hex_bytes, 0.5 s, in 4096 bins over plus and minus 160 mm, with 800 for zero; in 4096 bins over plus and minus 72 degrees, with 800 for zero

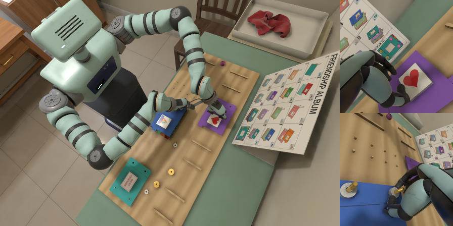R -33 726 305, 0 100 0, 94 0 33, 9, tips 15 24 90, 15 53 92, 5 38 53. L 128 712 254, 0 100 0, -85 0 53, 14, tips 14 -21 90, 14 -58 92, 5 -36 62. Base. Camera 1551, -12 93 36, 99 13 0

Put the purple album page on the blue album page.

5845B868B7F77FE790CEE7F37E88007F384480480080084A805804802800800800D3D800800800800800800800800800800800800
